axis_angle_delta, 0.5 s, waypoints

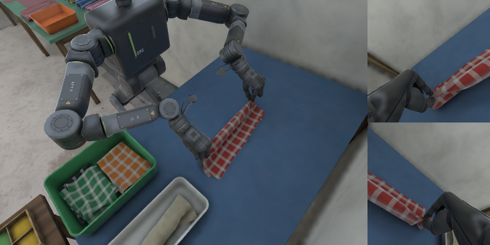R 536 -183 75, 17 0 -99, 99 0 17, 0, tips 14 33 125, 17 47 124, 6 44 65, -10 42 57, -21 41 52. L 534 157 75, 17 0 -99, -99 0 -17, 0, tips 15 -33 125, 17 -47 124, 6 -44 68, -10 -42 60, -21 -41 54. Base. Camera 778 -454 740, -48 39 -79, 74 66 -12

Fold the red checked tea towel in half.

right position: -4.3 0.0 -4.7; rotation: 0.03 -1.00 0.00 9.1; thumb: 0.1 1.0 -0.2; index: 0.1 -0.6 -0.3; middle: 0.0 0.0 0.0; ring: 0.0 0.0 0.0; little: 0.1 -0.1 0.1
left position: -4.4 0.0 -4.7; rotation: 0.02 -1.00 0.00 9.2; gripper: 0.1; thumb: 0.1 -0.9 -0.2; index: 0.0 0.3 -0.1; middle: 0.0 0.0 0.0; ring: 0.0 0.0 0.0; little: 0.0 0.0 0.0
base: 0.0 0.0 0.0
